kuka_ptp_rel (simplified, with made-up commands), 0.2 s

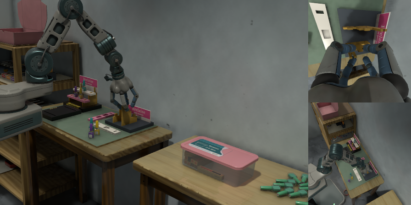R joints 5 37 23 123 -9 16 22, 564 -242 128, 33 -8 -94, 47 -85 24, 36, tips 0 -28 158, 27 0 158, 0 27 158, -27 0 158. Torso joints 584. Camera -843 -1136 635, 85 45 -28, 48 -88 4

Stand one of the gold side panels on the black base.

PTP_REL {A1 0.09, A2 -0.44, A3 4.21, A4 -0.76, A5 0.25, A6 -3.47, A7 -0.27}
GRIP(35.8)
